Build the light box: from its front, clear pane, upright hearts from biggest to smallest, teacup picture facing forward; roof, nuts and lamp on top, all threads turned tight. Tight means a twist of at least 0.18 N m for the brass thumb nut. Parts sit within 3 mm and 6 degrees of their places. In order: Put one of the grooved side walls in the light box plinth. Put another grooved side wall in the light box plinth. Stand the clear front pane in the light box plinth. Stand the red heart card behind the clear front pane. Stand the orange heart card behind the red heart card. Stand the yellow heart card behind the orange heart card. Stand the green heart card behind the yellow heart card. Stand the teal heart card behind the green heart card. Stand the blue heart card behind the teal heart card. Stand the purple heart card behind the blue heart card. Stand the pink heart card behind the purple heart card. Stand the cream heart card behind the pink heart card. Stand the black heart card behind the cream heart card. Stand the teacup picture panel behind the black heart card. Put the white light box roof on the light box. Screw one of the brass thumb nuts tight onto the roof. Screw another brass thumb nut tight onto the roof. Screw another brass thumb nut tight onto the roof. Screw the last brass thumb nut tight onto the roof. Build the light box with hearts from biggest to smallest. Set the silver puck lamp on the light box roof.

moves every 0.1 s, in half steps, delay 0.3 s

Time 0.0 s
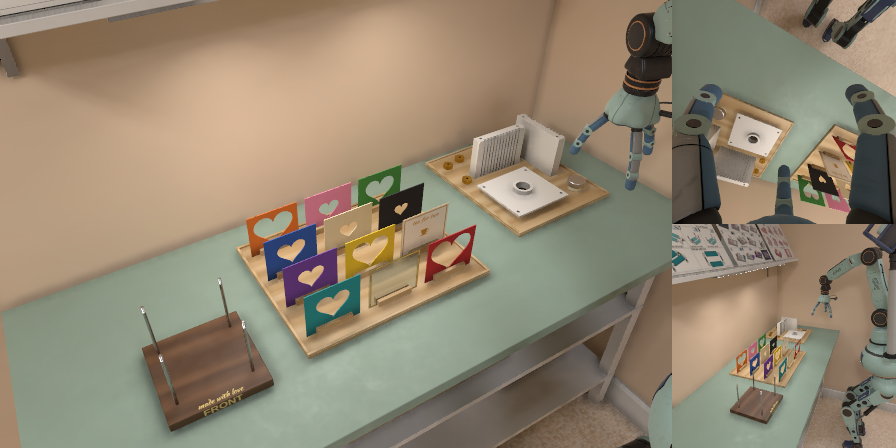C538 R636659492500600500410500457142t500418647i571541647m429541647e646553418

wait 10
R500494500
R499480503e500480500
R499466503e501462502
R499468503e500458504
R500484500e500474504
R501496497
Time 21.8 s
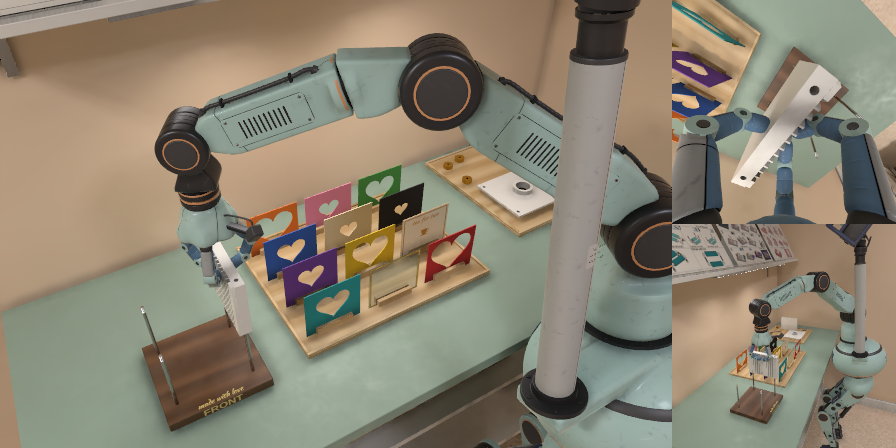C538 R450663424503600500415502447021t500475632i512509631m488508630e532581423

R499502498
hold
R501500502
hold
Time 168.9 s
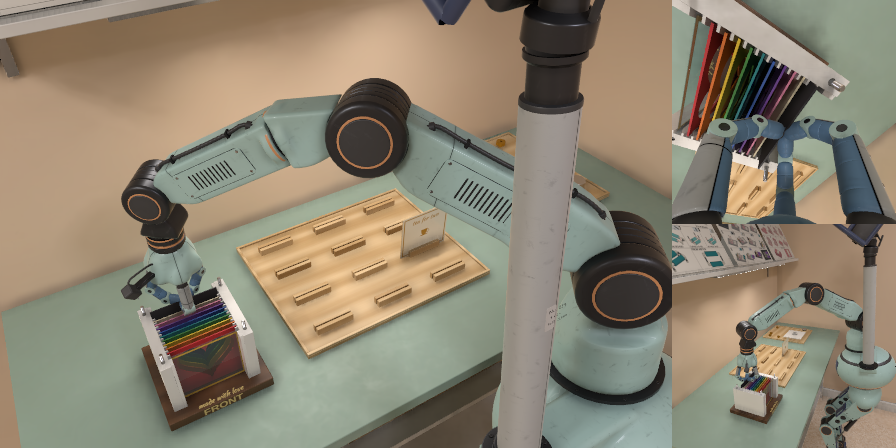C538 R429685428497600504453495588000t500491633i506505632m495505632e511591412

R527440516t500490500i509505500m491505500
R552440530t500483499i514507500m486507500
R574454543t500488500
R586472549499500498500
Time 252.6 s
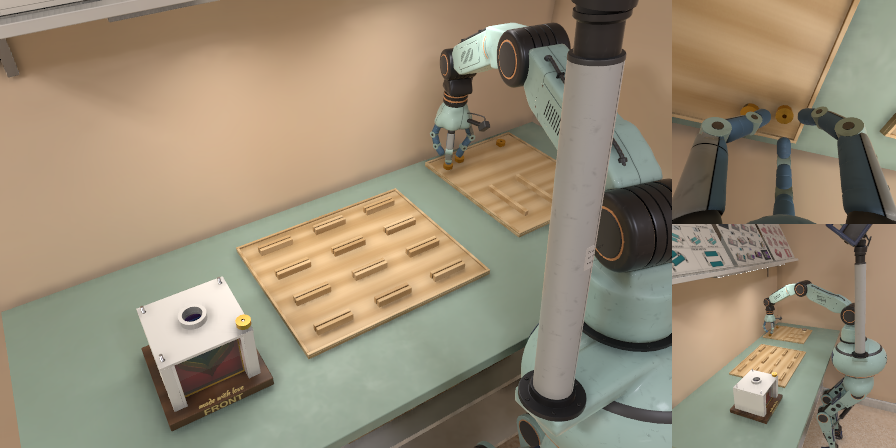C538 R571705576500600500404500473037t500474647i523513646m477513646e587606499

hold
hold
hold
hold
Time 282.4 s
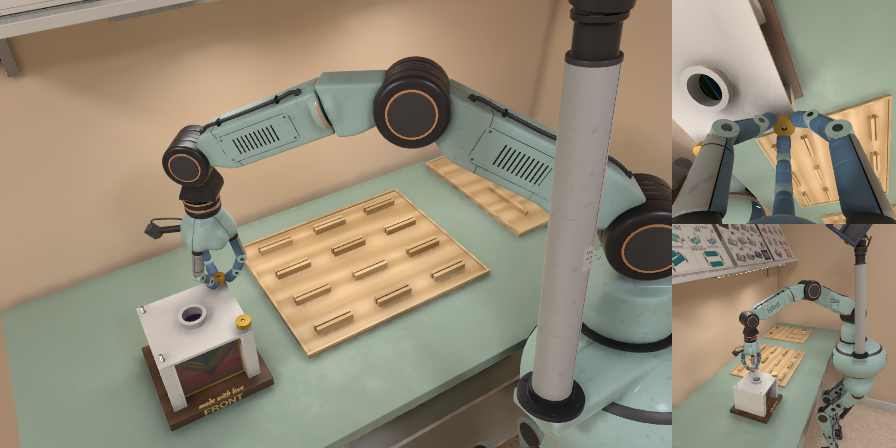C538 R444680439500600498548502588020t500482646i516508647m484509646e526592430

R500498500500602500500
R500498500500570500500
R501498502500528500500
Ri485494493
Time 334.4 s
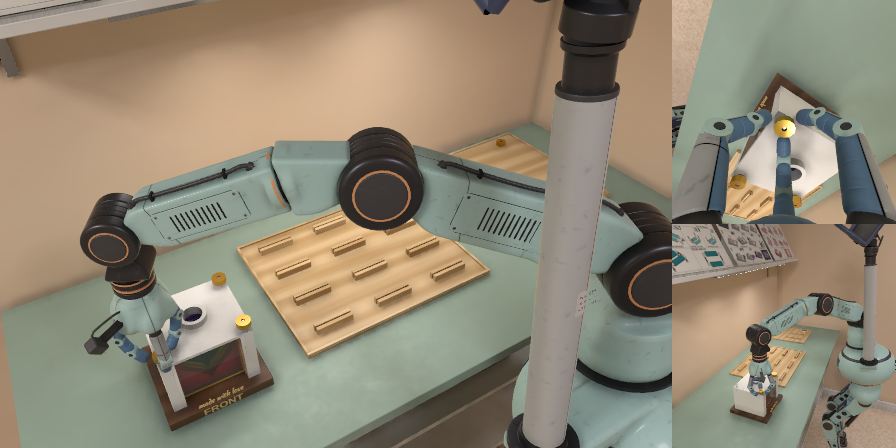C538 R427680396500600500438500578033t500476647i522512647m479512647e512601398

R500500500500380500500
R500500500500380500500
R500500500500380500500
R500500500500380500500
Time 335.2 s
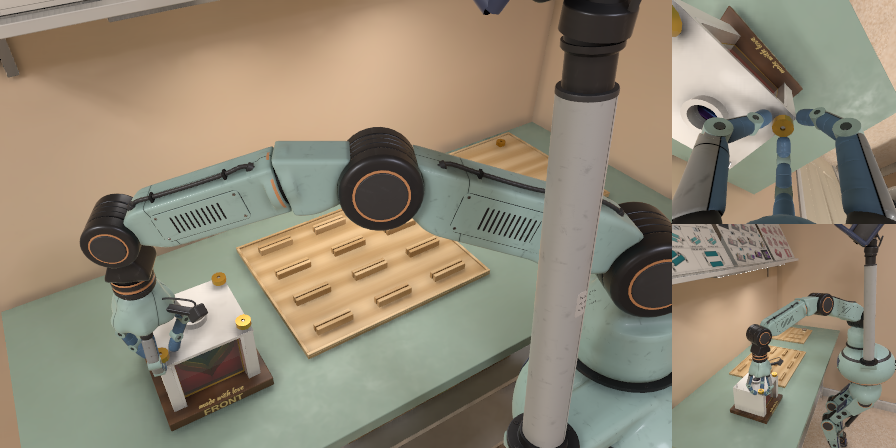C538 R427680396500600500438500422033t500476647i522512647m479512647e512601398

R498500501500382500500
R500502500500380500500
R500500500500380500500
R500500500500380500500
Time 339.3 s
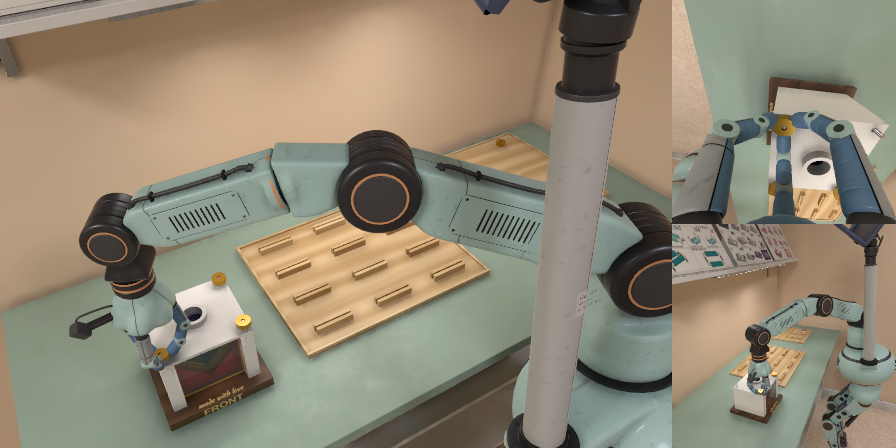C538 R428680396501600499511501599020t500482646i516509646m485509646e512602399

R498498501498606501500
R499498503498606501500
R499496503500596500500
R499496503500558500500
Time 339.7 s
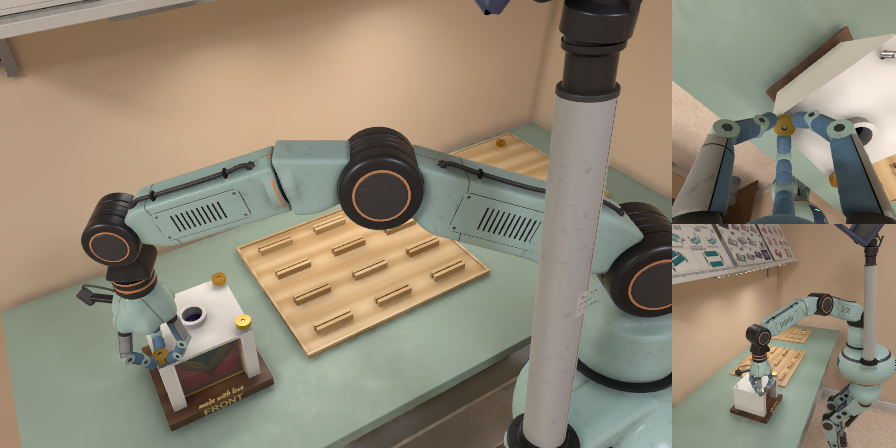C538 R427680396500600498579501562020t500483646i516509646m485509646e512601399

R499498503501522502500
hold
hold
R499498503500498500500t500506497i492495496m509495496
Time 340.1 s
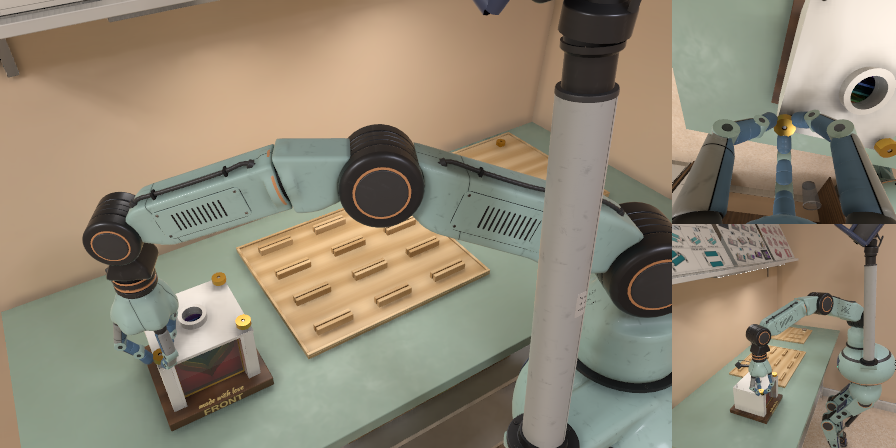C538 R427680396500600498598501521020t500483646i516509646m485509646e513601399

R501498502500494500500t500502499i498498499m503498499
R501498502502486499500t500499500i501501500m499501500
R499498503502470499500t500497500i503502500m497502500
R499498503500434500500t500495500i504502500m496503500
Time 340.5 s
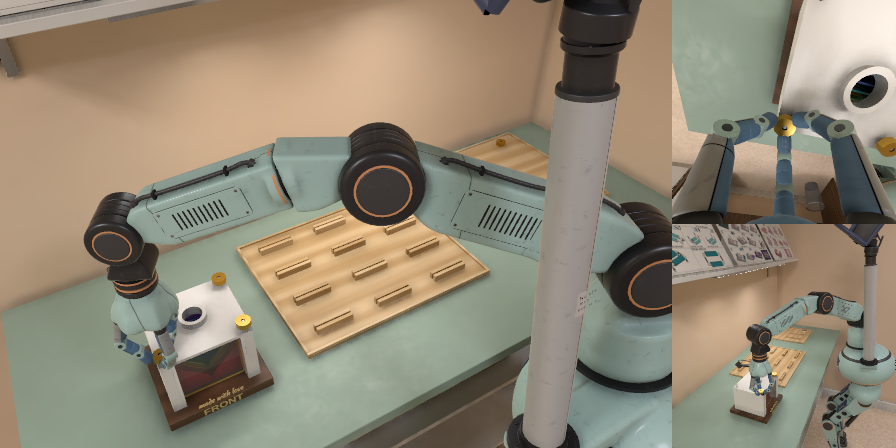C538 R427680396499600498598501521020t500482646i516509646m485509647e513600399

R501500502500400500500t500496500i504502500
R500500500500384500500t500497500i502501500
R499500498500382500500
R500500500500380500500t500499500m499500500
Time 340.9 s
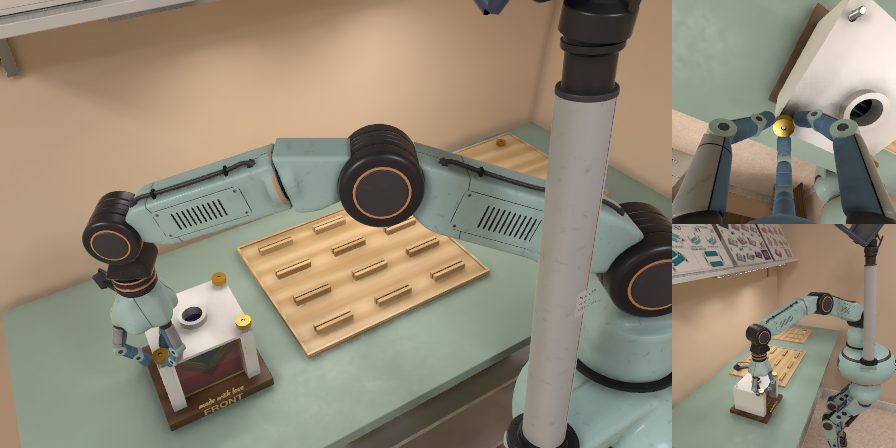C538 R427679396500600498584501555028t500478647i519511646m481511647e513601399

R500500500502380499500i501500500
R500500500502382499500
R499500498500380500500
R500500500499380498500
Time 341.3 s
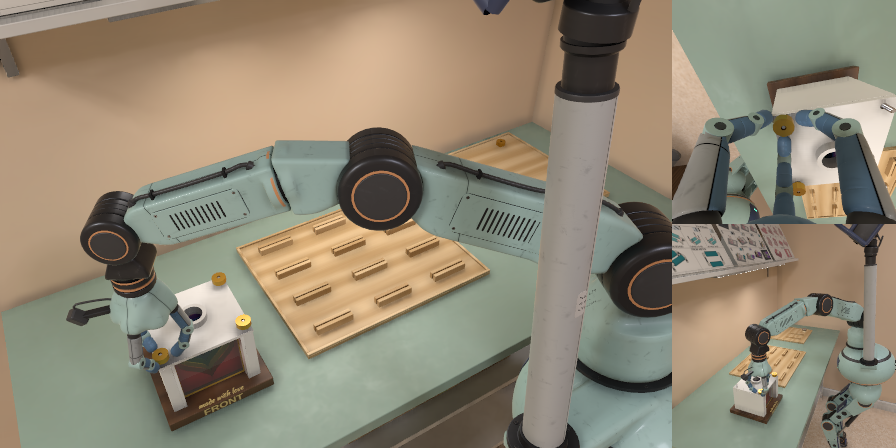C538 R427680396501600499500501600032t500476647i520512646m480512647e512602399

R500500500500378500500
R502502499500380500500
R502500499502380499500
R500500500502380499500
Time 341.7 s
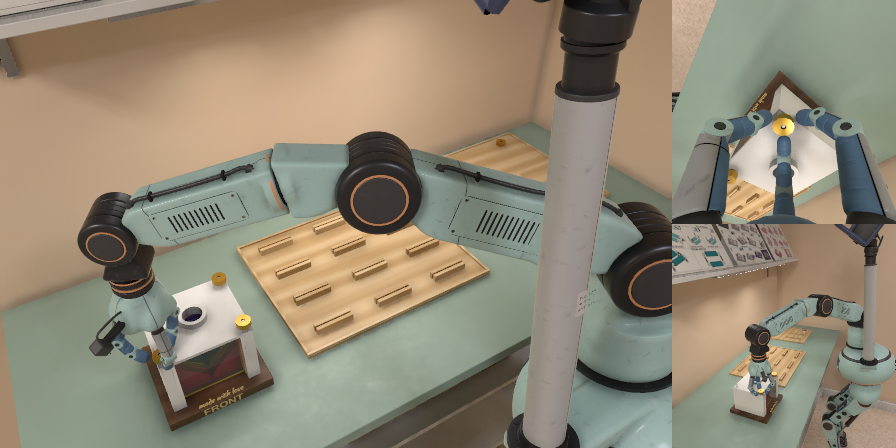C538 R427680396501600500422501562032t500476647i521512646m479512647e512603398

R498500501500380500500
R500500500500380500500
R500498500500380500500
R500498500502378499500
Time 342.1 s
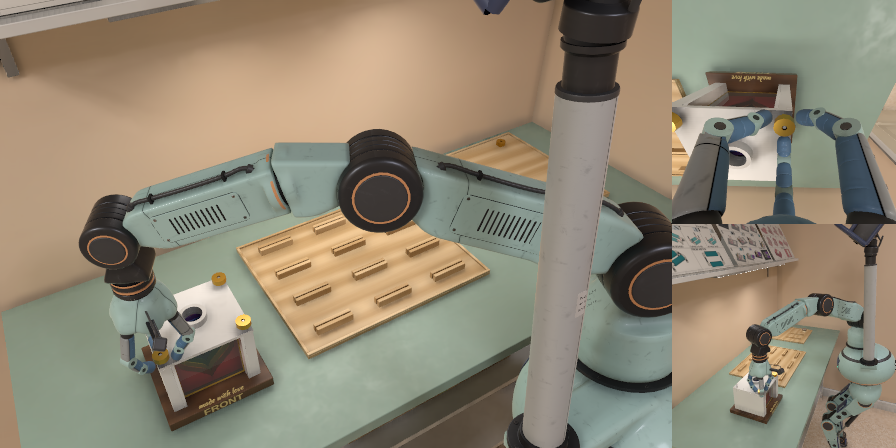C538 R427680396500600501403501477032t500476647i521512646m479512647e512602398

R500500500502380499500
R500500500500380500500
R500500500500380500500
R500500500502380499500
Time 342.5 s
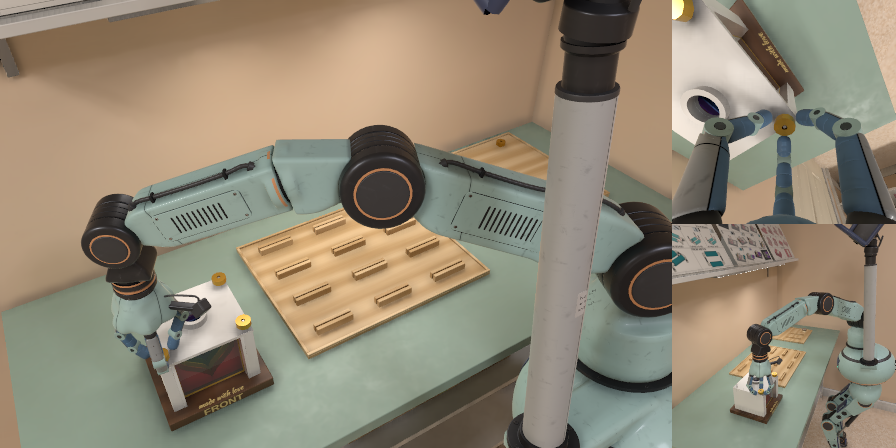C538 R427679396499600502447501415032t500476647i521512646m479512647e513601398

R500500500502380499500
R500500500500378500500
R500500500500382500500
R500500500500382500500
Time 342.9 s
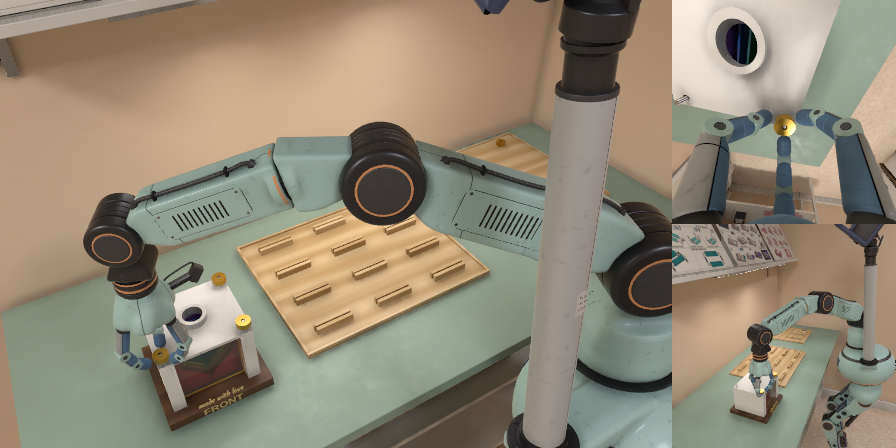C538 R427679396498600501544501410032t500476647i521512646m479512647e513600399

R500500500500390500500
R500500500500428500500
R500500500500474500500
hold
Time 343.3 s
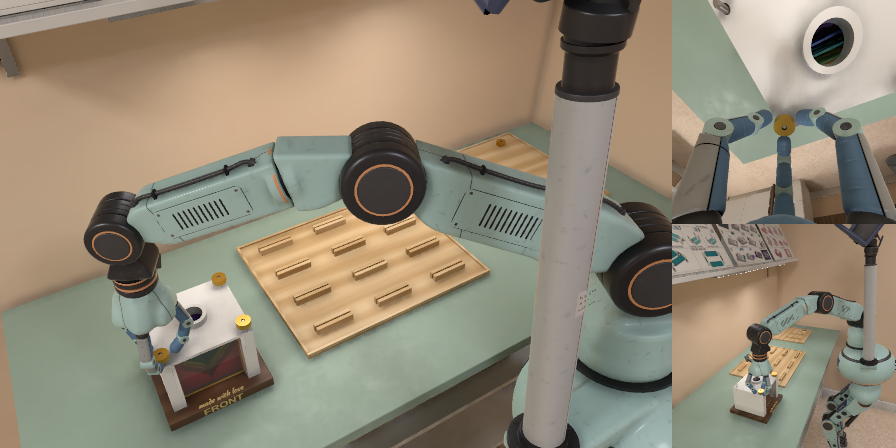C538 R427679396499600499594501466032t500476647i521512646m479512647e513600399

hold
Rt500505500i496498500m505497499
R500502500
R500504500500502500500t500505500m505497500
R500502500500504500500t500505500i496498500m504498500
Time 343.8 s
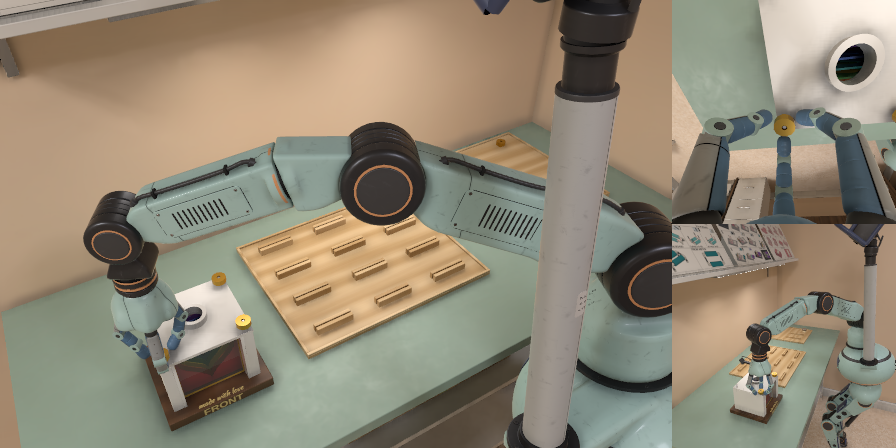C538 R427679396499600499599501487032t500476647i521512646m479512647e513600399

R500500500500506500500t500505500i496498500m499500500
R500500500500514500500t500501499i499499499m502499499
R500502500500528500500t500509495i489494494m512493493
R502502499500556500500t500515492i481489489m521487488
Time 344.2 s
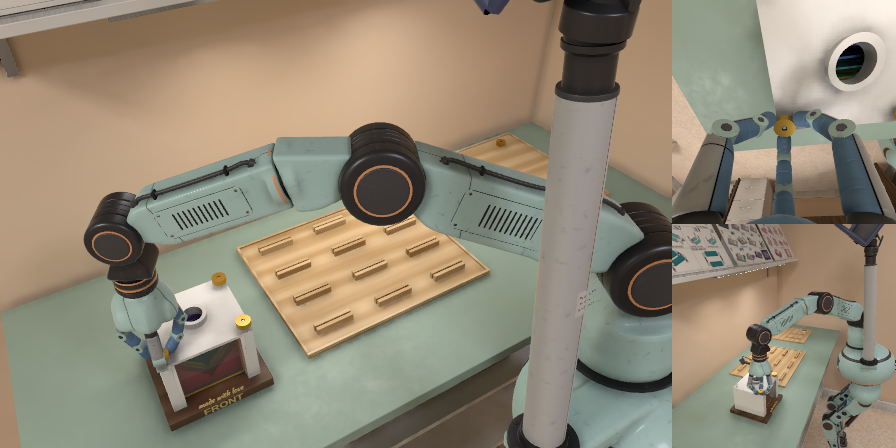C538 R427680396499600499599501485023t500482647i518510647m484510647e513600399

R500500500500584500500t500515492i480490489m520487488
R500498500500598500500
R500498500500600500500t500517492i479491488m521486487
R500498500500600500500t500519490i476490485m524485484
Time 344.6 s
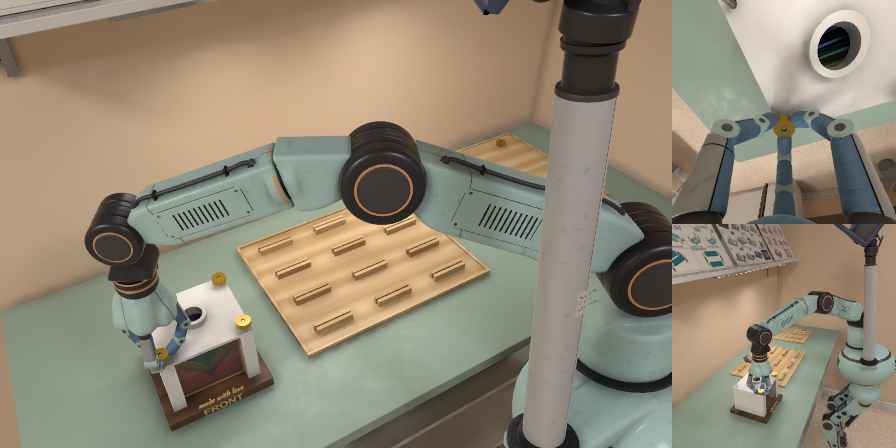C538 R427680396499600499589501454019t500483646i516508646m485509646e513600399

R500498500500600500500t500521488i474488483m526483481
R500498500500600500500
R499498498500600500500t500520489i474489484
R499498498500602500500
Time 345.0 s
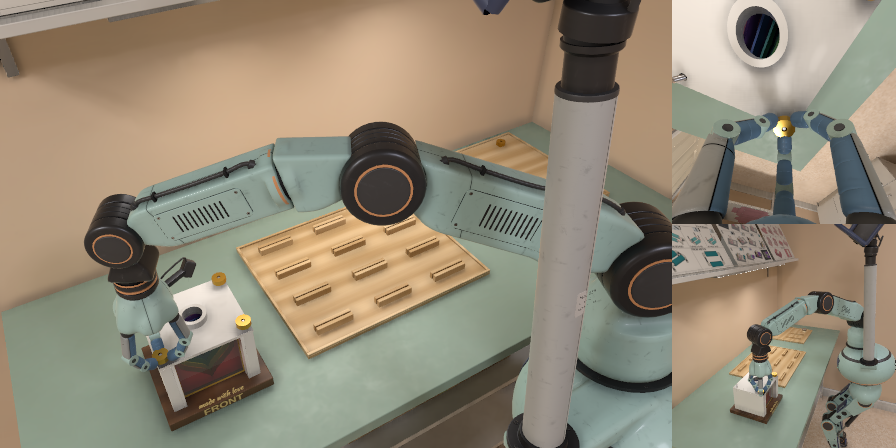C538 R427680396499600501534501406019t500484646i516508645m485510646e513600399

R500498500500600500500
R500498500500600500500
R500498500501600502500
R498498501501600502500
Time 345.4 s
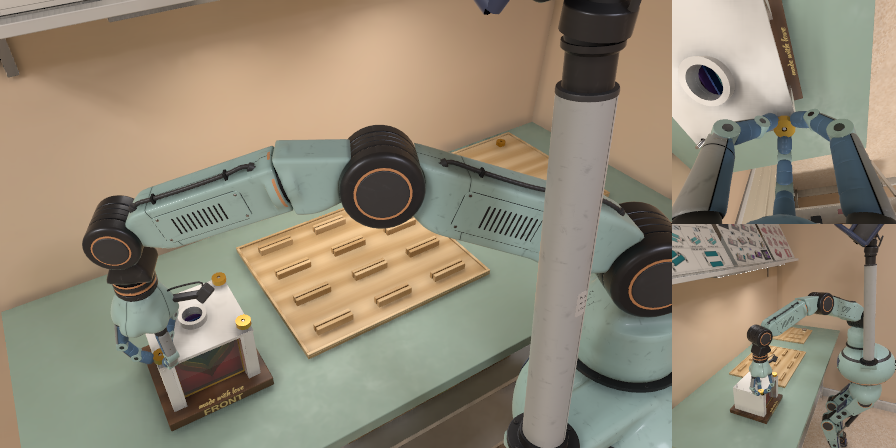C538 R428680396500600502461501408018t500484646i516508645m485509646e513601398

R498498501498600501500i473490483m526482481
R498498501498600501500
R500498500500602500500
R501498502500600500500
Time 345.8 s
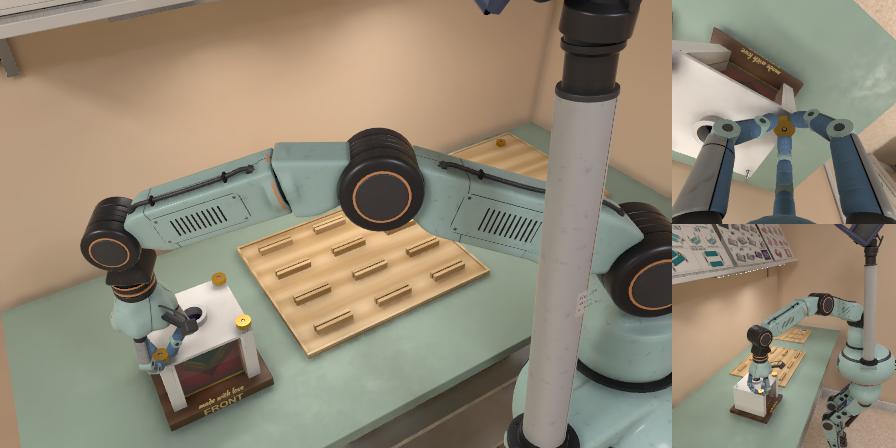C538 R428680396500600502409501459018t500484646i516508645m485509646e512601398

R501498502500596500500
R501498502500578500500i472491483m524481482
R500498500500560500500
R500498500500552500500m521479483
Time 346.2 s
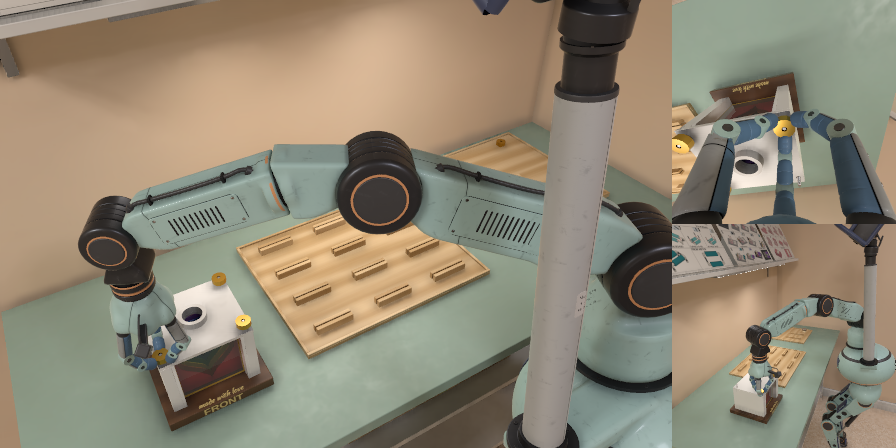C538 R428680396502600501405501532018t500484646i516508645m486510646e512602398

R500498500500550500500
R500498500500550500500
R500498500500550500500
R500498500500548500500m521479482
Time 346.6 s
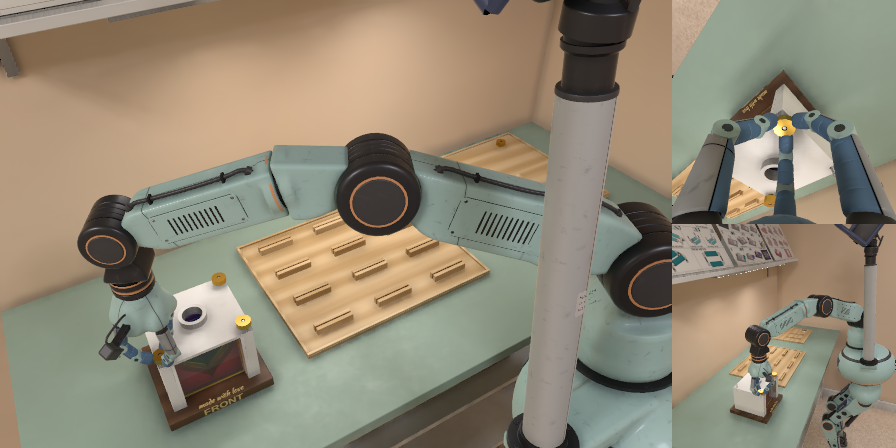C538 R428680396502600500433501574018t500483646i515510645m487510646e512603398

R500498500501548502500
R500498500501536502500
R500498500500524500500
R500498500500518500500m520477482
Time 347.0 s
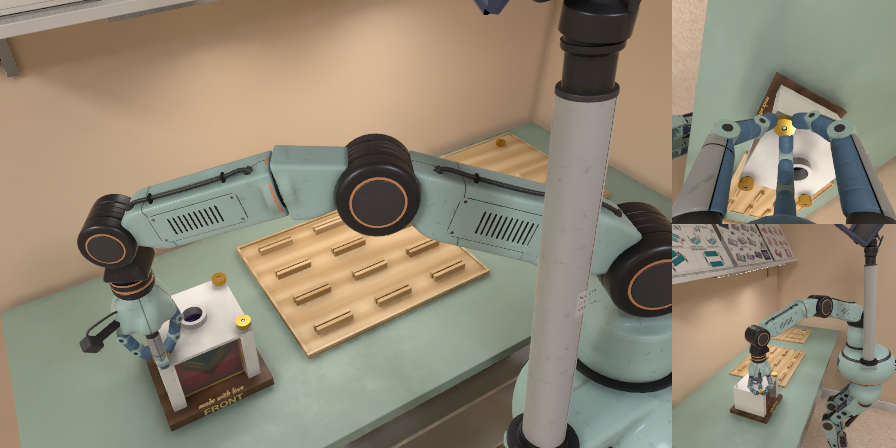C538 R428680396502600500463501593018t500483646i515509645m487510646e512603398

R500498500500518500500
R500498500500518500500
R500498500500518500500
R500498500500518500500
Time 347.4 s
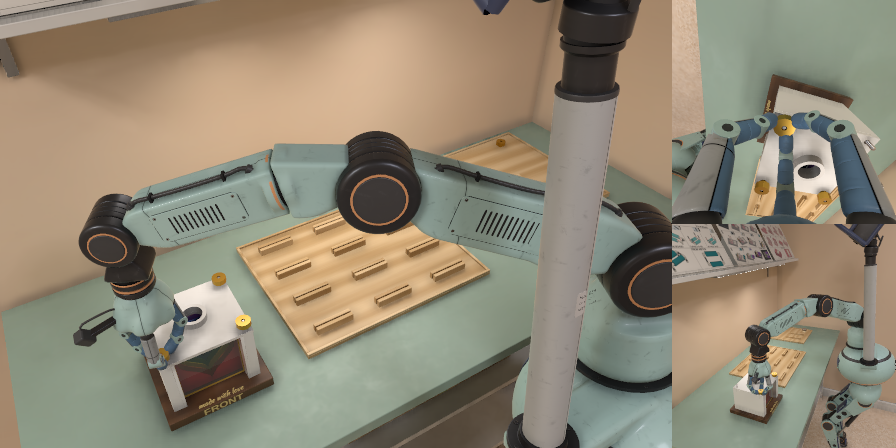C538 R428680396502600500476501597018t500483646i515509645m487510646e512603398

R500498500500518500500
R500498500500516500500t500521488i474489483m519476482
R500498500500518500500
R500500500500498500500
